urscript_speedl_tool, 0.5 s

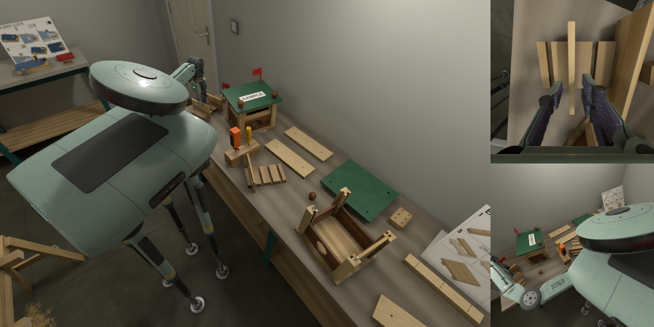R -275 846 1230, 0 100 0, 58 0 81, 32. Base. Camera 957, 0 76 65, 100 0 0

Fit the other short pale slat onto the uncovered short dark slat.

speedl(in_tool([0.000, -0.002, 0.027, 0.00, 0.00, -0.02]), a=5)
rq_move(237)
set_base([0.000, 0.000, 0.000])
